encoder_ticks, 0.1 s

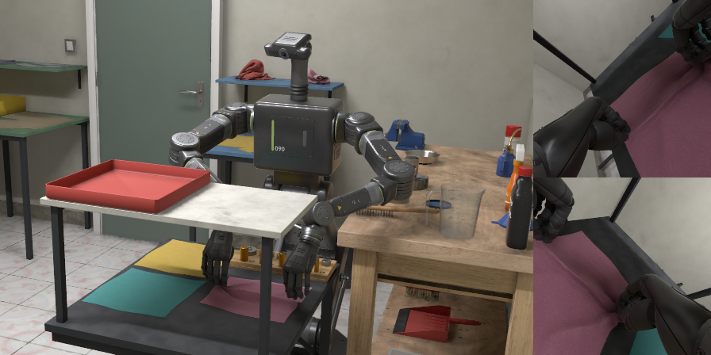R joints 84 13 -103 67 -128 49 -117, 632 -23 34, 0 0 -100, 99 17 0, 0, tips 16 51 118, 21 57 125, 4 56 124, -12 54 121, -28 56 110. L joints 74 35 -86 75 51 -48 43, 634 179 34, 0 -1 -100, -98 17 -1, 0, tips 13 -44 124, 22 -52 126, 4 -54 125, -12 -50 121, -27 -51 109. Torso joints 253. Base. Camera 2189 605 767, -92 -30 -25, -32 95 3
3000,2201,878,2808,587,2611,715,0,16,51,118,21,57,125,4,56,124,-12,54,121,-28,56,110,2891,2443,1072,2903,2627,1501,2536,0,13,-44,124,22,-52,126,4,-54,125,-12,-50,121,-27,-51,109,253,0,0,2048

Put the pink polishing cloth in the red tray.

2999,2200,878,2808,587,2611,715,0,18,63,113,20,44,119,4,52,122,-12,54,121,-28,55,110,2890,2442,1071,2902,2627,1501,2536,0,15,-46,123,21,-49,125,4,-53,125,-12,-51,121,-28,-53,109,253,0,0,2048
